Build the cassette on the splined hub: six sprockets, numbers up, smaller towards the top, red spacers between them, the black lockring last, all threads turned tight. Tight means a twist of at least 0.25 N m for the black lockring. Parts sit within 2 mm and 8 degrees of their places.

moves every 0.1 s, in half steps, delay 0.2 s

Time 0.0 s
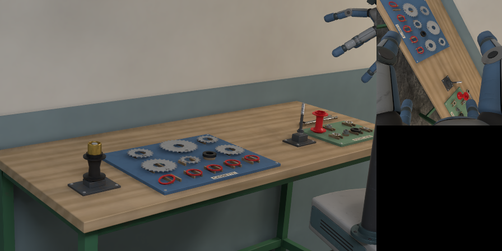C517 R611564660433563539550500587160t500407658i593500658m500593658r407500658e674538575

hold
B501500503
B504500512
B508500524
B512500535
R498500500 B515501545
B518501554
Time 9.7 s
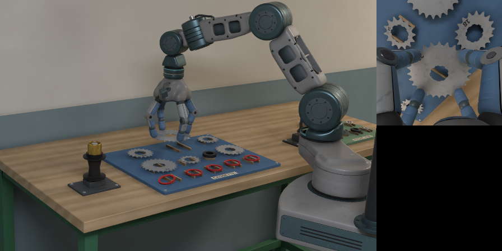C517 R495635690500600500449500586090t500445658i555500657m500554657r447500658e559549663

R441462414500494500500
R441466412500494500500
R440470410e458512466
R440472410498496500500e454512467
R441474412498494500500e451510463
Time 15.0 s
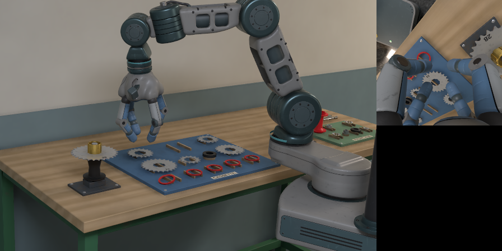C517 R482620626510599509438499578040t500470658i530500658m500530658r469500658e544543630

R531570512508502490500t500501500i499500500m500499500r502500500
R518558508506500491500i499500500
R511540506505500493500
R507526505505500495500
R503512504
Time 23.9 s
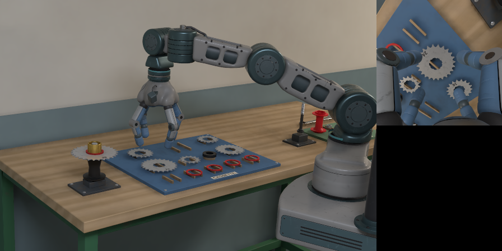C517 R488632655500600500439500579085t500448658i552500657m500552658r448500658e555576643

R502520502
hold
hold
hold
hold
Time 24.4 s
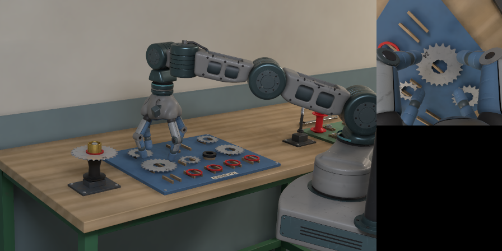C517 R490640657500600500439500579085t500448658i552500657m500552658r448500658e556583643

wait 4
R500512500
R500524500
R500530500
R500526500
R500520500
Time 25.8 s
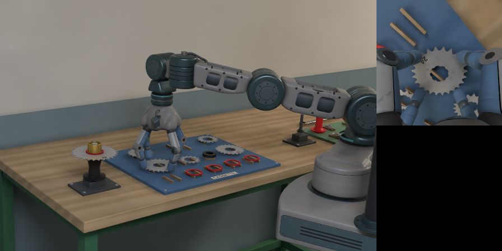C517 R490647657500600500439500579085t500448658i552500657m500552658r448500658e556590643

hold
Rt500505500m500495500r505500500
Rt500505500i495500500m500495500r506500500
Rt500502500i495500500m500495500r506500500
Rt500501500i501500500m500494500r506500500
Rt500502499i498500499m500497499r503500499
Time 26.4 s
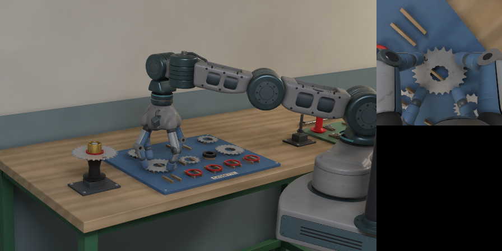C517 R490647657500600500439500579075t500453658i548500657m500547658r454500658e556590643

Rt500506499i493500499m500492498r508500498
Rt500509498i488500498m500487497r513500497
Rr513500497
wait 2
R498490500
R498474498
R494452493
R487434488
R473424479
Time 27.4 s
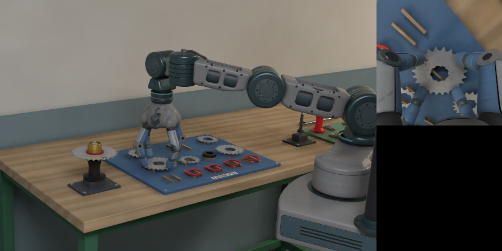C517 R490645657501600500439500579075t500453658i548500657m500547658r454500658e556588643

R461422469
R450428457
R442438449
R435452444
R430462439500498502500
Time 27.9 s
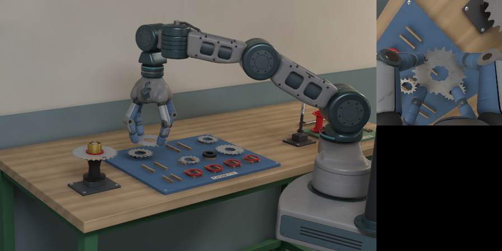C517 R482626650501600500439501579075t500453658i548500657m500547658r454500658e549569642

R428472438
R427478436
R428488438
R435498442
R448508456
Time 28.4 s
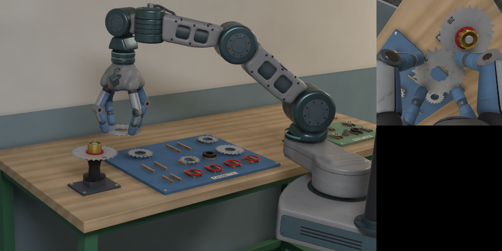C517 R463616634500600500438500579075t500453658i548500657m500547658r454500658e532560634

R460516467
R476518481
R488516490
hold
R500502500
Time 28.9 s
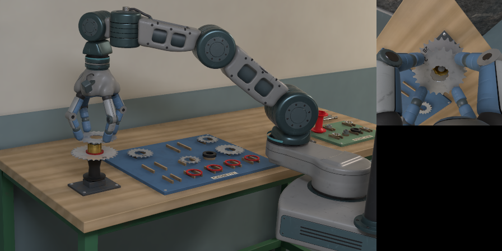C517 R450619623500600500438500579075t500453658i548500657m500547658r454500658e520562625

hold
hold
hold
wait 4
R500502500
R500506500
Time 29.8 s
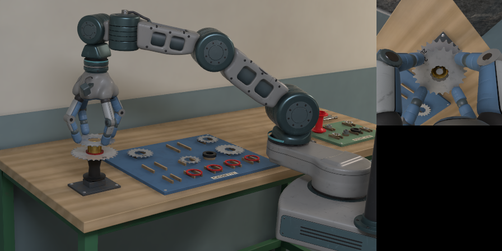C517 R450620623500600500438500579075t500453658i548500657m500547658r454500658e519564625

R500508500
R500508500
R500508500
R500508502
R500510500
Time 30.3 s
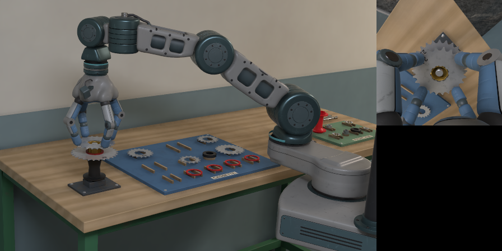C517 R450622623500600500438500579075t500453658i548500657m500547658r454500658e519565626

R500510500
R500510500
R500508500
R500508500
R500508500
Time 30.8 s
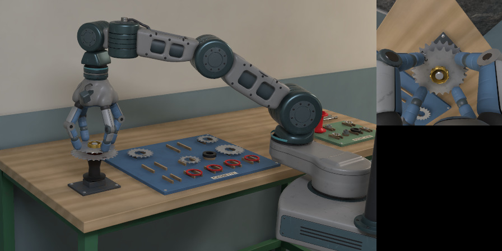C517 R450624623500600500438500579075t500453658i548500657m500547658r454500658e519568626

R500510500
R500510500
R500506500
hold
hold
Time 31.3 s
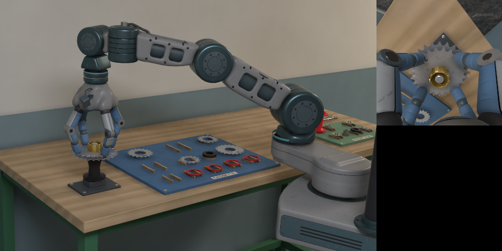C517 R450627623500600500438500579075t500453658i548500657m500547658r454500658e519571626

Rt500508498i489500498m500489497r511500497
R500498500t500503499i495500499m500495499r504500499
R500496500t500497500i502500500m500502500r497500500
R500492500t500495500i504500500m500505500r494500500
R500480500t500494500i505500500m500506500r493500500
R500470500t500497500i503500500m500504500r496500500
R500476500
Re509488512
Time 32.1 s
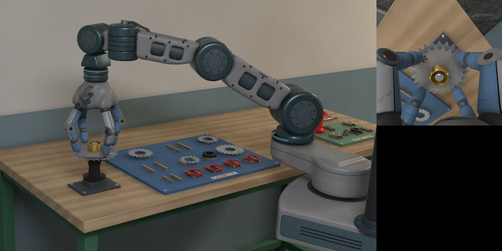C517 R450625623500600500438500579083t500449657i551500657m500551658r450500658e519569626

hold
Re508504519
Re506506519
R505498503t500505500i495500500m500495500r505500500
R525482511t500512500i488500500m500488500r512500500
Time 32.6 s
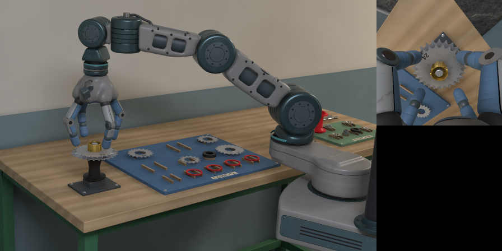C517 R450622623500600500438500579085t500448657i552500657m500552658r448500658e521565628

R553470520t500512500i488500500m500488500r512500500e556452533
R582474530t500512500i488500500m500487500r513500500e583430544
R600490536t500512500i488500500m500487500r513500500
R604506537t500512500i488500500m500487500r513500500
R606512539t500502499i497500499m500497499r503500499
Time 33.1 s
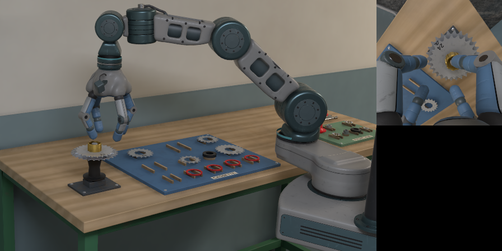C517 R460618627500600500438499579060t500461657i540500657m500540658r460500658e532556635

R606518539t500505498i492500497m500492497r508500497
R604522537t500501500i499500500m500498500r502500500
R602528536t500505500i494500499m500493499r507500499
R600536536t500506498i492500497m500491497r509500497
R591542534t500501501i499500501m500500501r500500501
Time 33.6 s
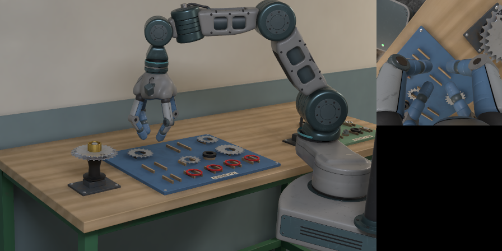C517 R488622637499600500438499579037t500471656i528500656m500527656r473500656e560545643

R580546530t500500501i500500501m500500501r500500501
R560548522t500498501i503500502m500504502r495500502
R540548514t500499500i501500501m500503501
R522538508
R509526504
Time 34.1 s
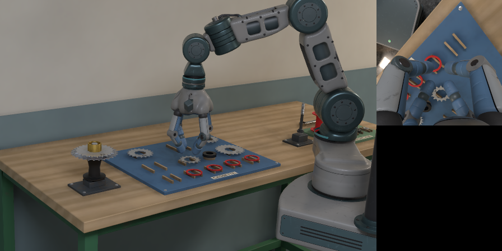C517 R511633645499600500438500579032t500474657i526500657m500525657r476500657e578541646

R502514502
hold
hold
hold
R500512500
